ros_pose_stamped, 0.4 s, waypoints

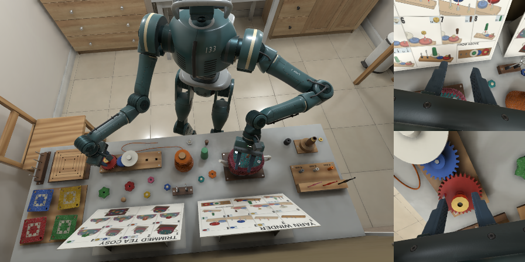R 570 -353 78, -1 0 -100, 100 8 -1, 41. L 485 294 230, 71 1 -71, 1 -100 -1, 40. Base. Camera 756 190 1052, -42 -13 -90, -26 96 -2
right_pose: {position: {x: 0.5698, y: -0.3528, z: 0.0780}, orientation: {x: -0.678, y: -0.735, z: 0.001, w: 0.005}}
right_gripper: {position: 0.0411}
left_pose: {position: {x: 0.4848, y: 0.2937, z: 0.2304}, orientation: {x: -0.924, y: -0.002, z: -0.383, w: 0.004}}
left_gripper: {position: 0.0398}
base: {forward: 0.0000, left: 0.0000, turn_left: 0.000}

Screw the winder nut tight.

right_pose: {position: {x: 0.5698, y: -0.3528, z: 0.0777}, orientation: {x: -0.301, y: -0.954, z: 0.000, w: 0.003}}
left_pose: {position: {x: 0.4847, y: 0.2937, z: 0.2302}, orientation: {x: -0.924, y: -0.002, z: -0.383, w: 0.004}}
base: {forward: -0.0002, left: 0.0001, turn_left: 0.000}
